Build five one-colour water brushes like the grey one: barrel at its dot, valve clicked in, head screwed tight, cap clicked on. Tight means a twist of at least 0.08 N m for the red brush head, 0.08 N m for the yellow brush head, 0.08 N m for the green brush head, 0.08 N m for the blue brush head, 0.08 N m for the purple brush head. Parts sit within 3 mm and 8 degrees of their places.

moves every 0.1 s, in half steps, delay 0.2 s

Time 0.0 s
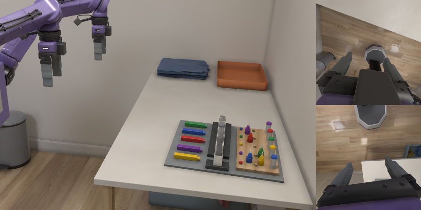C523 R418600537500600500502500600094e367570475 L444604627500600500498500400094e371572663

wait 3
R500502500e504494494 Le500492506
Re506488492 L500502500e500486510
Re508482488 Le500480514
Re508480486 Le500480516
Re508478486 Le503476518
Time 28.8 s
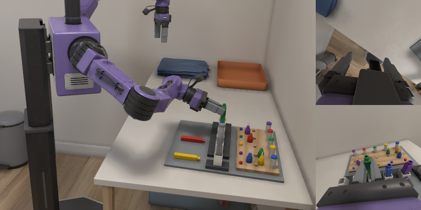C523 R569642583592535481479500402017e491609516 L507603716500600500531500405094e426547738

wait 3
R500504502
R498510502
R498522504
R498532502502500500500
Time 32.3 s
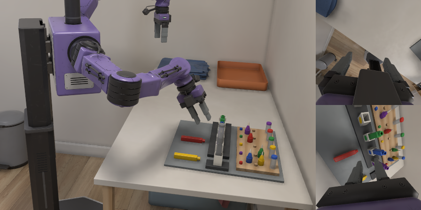C523 R547647568543590493589456487035e477592502 L507603716500600500531500405094e426547738

R472514441481400551500
R474520441489398548500
R474524443495398548500
R476530445503396546500
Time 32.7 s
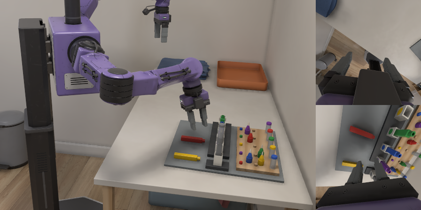C523 R542650558516599499588486545035e473590500 L507603716500600500531500405094e426547738

R478534449509398544500
R481544453515404540500
R485550458517416534500
R489548468513440524500
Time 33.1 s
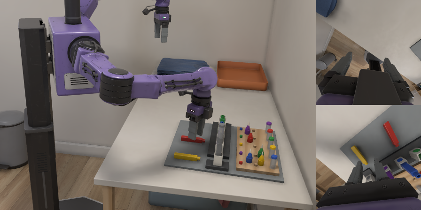C523 R538655549488599505548501588035e474591501 L507603716500600500531500405094e426547738

R491540478508462514500
R496524490504482506500
R498512496
hold
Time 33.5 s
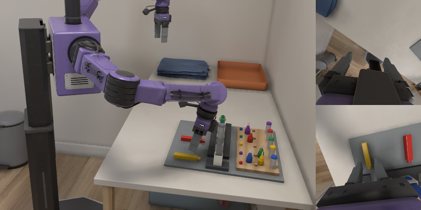C523 R536662544476597506521499598035e477592502 L507603716500600500531500405094e426547738

R500500500
hold
hold
R500500500
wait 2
R502520498498502498500
R502540496496504498500
R502550496
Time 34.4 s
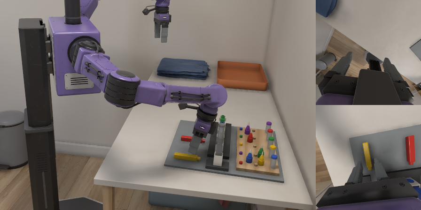C523 R536663544475597506520499598035e477592503 L507603716500600500531500405094e426547738

R500544498
R500530500
R500516500500500498465
hold
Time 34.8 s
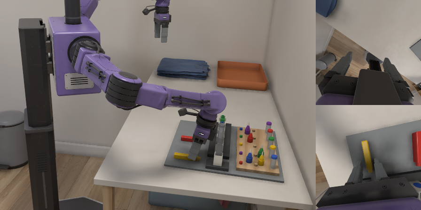C523 R537670543476597505521500598035e478594503 L507603716500600500531500405094e426547738

hold
hold
R500498502
R504488508498500492500
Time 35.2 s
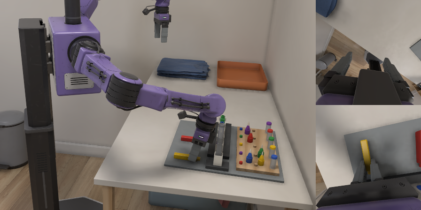C523 R537672543477597505521500598017e479594503 L507603716500600500531500405094e426547738

R513472518495500482500
R527446537491500464500
R542424559488500446500
R556408580486498428500
R567402592484498418500
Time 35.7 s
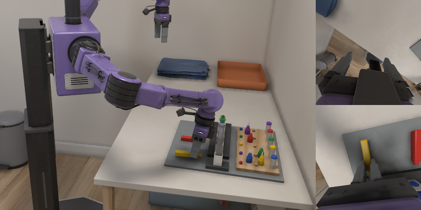C523 R539669546485599502522501598017e477593503 L507603716500600500531500405094e426547738

R571400602483498414500e522506515
R573402606483500412500e543518529
R573406610481500413500
R575412614481500411500
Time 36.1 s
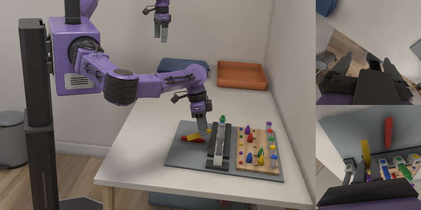C523 R549652561530595493521501598017e477591503 L507603716500600500531500405094e426547738

R574430620481498413500
R572452620483498414500e591542597
R561492608484500422500e579552600
R549526589486500434500e561558594
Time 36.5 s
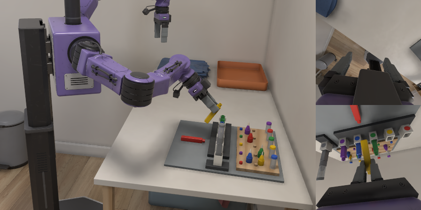C523 R562637580574566483521501598017e490596512 L507603716500600500531500405094e426547738

R530550559491500454500
R515552534493498474500
R506536512
R502520502498500496500
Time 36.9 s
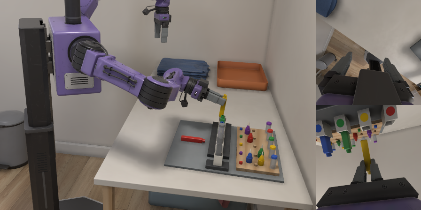C523 R572638597593529480521500598017e502605528 L507604716500600500531500405094e426547738

hold
hold
hold
hold
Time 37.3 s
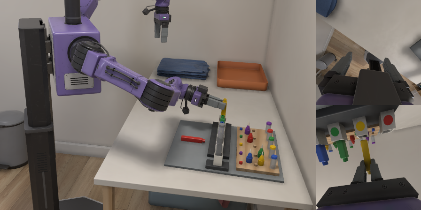C523 R573642599595524480521500598017e503607531 L507603716500600500531500405094e426547738

hold
R498504498500500502500
R498510498
R498522500
R500532500
R500546500
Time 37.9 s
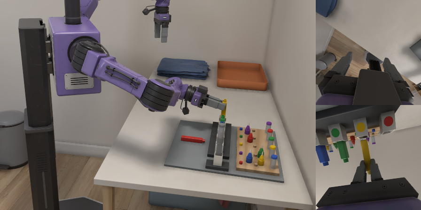C523 R572643598595525479521500598017e503608531 L507603716500600500531500405094e426547738

R500552500
R498546500e496522506
R498532500
R498516500
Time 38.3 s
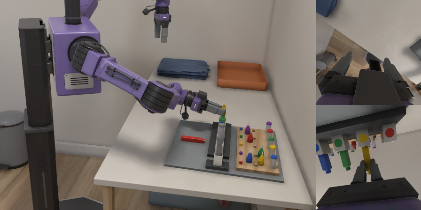C523 R572650598595525479521500598017e503610532 L507603716500600500531500405094e426547738

R500506500
hold
R500502500502500502500
hold
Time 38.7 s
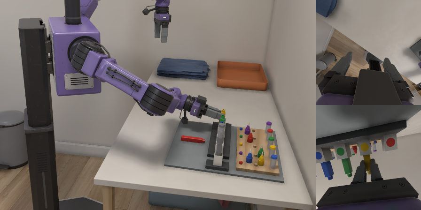C523 R572654598595525479521500598017e502612533 L507603716500600500531500405094e426547738

hold
R500502500500498500515
hold
R500500500500500500500
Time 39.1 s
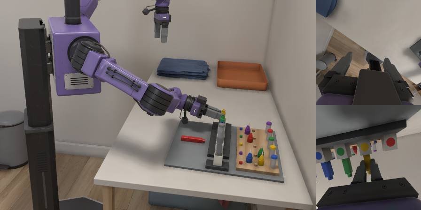C523 R572654598595525479521500598021e502612533 L507603716500600500531500405094e426547738

hold
R498498500500500502500
R492496500502500510500
R482492503505500522503
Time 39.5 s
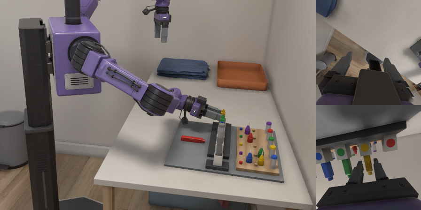C523 R572654598595525480521500598032e502612533 L507603716500600500531500405094e426547738

R466484503509500542500
R450478503514500558500
R436474500516500572500e489464464
R426478494516500580500e487466466
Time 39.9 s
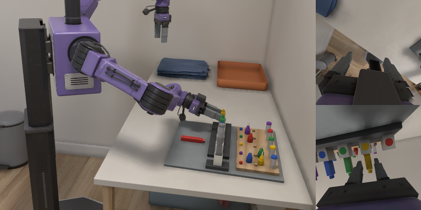C523 R570653599591536481521500598035e502610531 L507604716500600500531500405094e426547738

R423484482516500582500e481470461
R425494470516500584500e479470461
R435510458516500584500e475480461
R444522448518500583500e473486463
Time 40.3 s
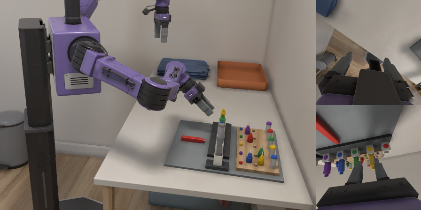C523 R558649598567573486521500598035e500604525 L507603716500600500531500405094e426547738

R456536443518500583500e477498473
R468544441518500581500
R478550445516500578500
R486550448514500568500
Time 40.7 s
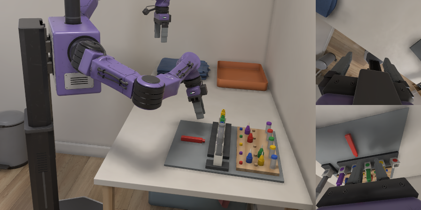C523 R547652590524597495521499598035e495601518 L507603716500600500531500405094e426547738

R493544458509500550500
R497534468507500530500
R499520482502500514500
R500510492
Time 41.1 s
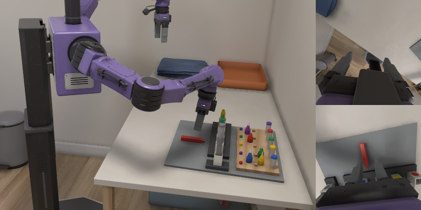C523 R544661581482598505521499598035e495602519 L507604716500600500531500405094e426547738

hold
hold
hold
hold
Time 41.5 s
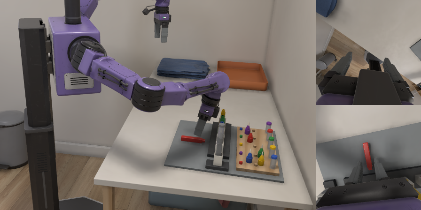C523 R544663579476597506521500598035e496603519 L507604716500600500531500405094e426547738

hold
R502520500
R504538498498500500500
R504550498
R502544498
R500528500
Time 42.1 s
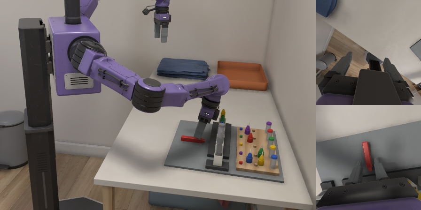C523 R545667578476597505521500598035e496604520 L507603716500600500531500405094e426547738

R500514500500500498465
hold
hold
hold
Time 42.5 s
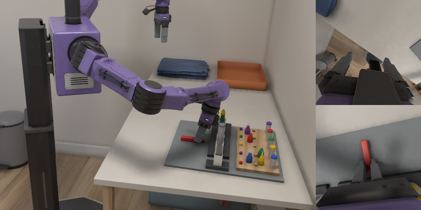C523 R545672578476597505521500598017e496605521 L507603716500600500531500405094e426547738

hold
R504492504498500492500
R508482510498500484500
R523462521493500464500e492494488
R533448533490500446500
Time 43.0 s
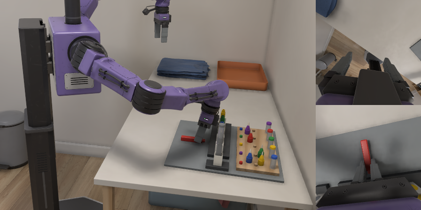C523 R546671579480598504521500598017e496605520 L507604716500600500531500405094e426547738

R545436545486500430500
R552432552484500422500
R558430558484500416500
R558432562483500414500e523500529
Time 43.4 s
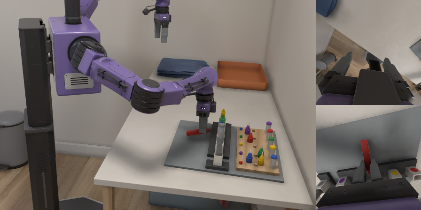C523 R553661585516599496521500598017e496603519 L507603716500600500531500405094e426547738

R558432566483500414500e529506539
R558430566481500415500e536508551
R558432568481500415500e540508563
R556438570482500417500e540508571
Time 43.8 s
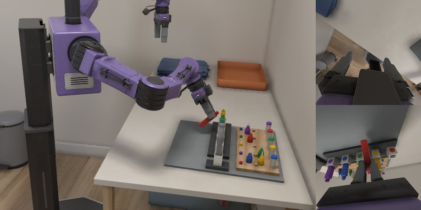C523 R562651595557581488521500598017e499603523 L507604716500600500531500405094e426547738

R552456572484500422500e538514579
R548474569486498430500
R536498555488498448500
R523510537493498466500
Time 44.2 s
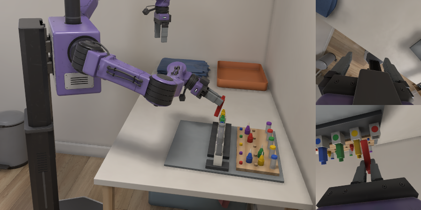C523 R571641607588544481521500598017e506604534 L507603716500600500531500405094e426547738

R513514518496500484500
hold
hold
hold
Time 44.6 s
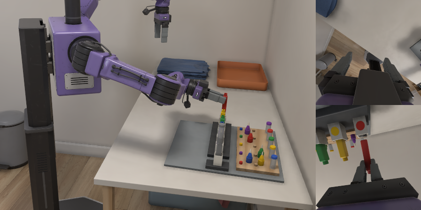C523 R575642614595524480520500598017e509607544 L507604716500600500531500405094e426547738

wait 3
R498504498
R498510500502502500500
R498522500
R498532500
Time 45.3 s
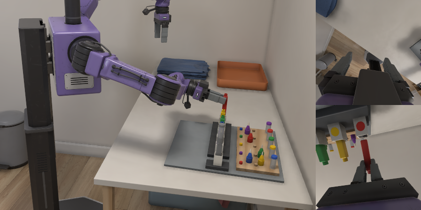C523 R575642614595524480520500598017e509608545 L507603716500600500531500405094e426547738

R498546500
R498554500e494526508
R500548500e494526508
R500536500
